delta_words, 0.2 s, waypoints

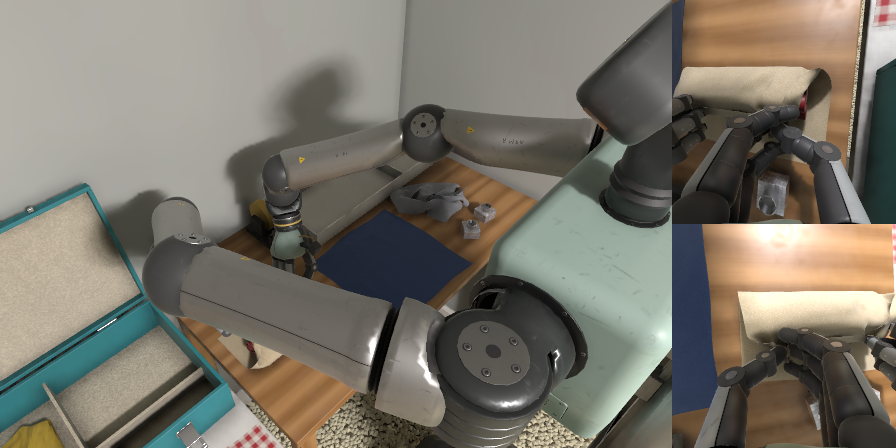R -99 842 674, 13 90 -41, -70 -21 -68, 0, tips 0 -5 142, 23 3 143, 0 11 147, -23 5 145. L -203 843 575, 47 88 -8, -68 29 -68, 0, tips 0 -6 139, 23 6 139, 0 -17 149, -23 6 141. Base. Camera 886, -2 69 72, 100 3 0

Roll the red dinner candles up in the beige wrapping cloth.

R down 11 away 2 tipaway 1t500504498i500501502m500493498r500500500 L left 2 down 9 near 1 tipaway 0t500488491i500498502m500524490r500500500 B500500500
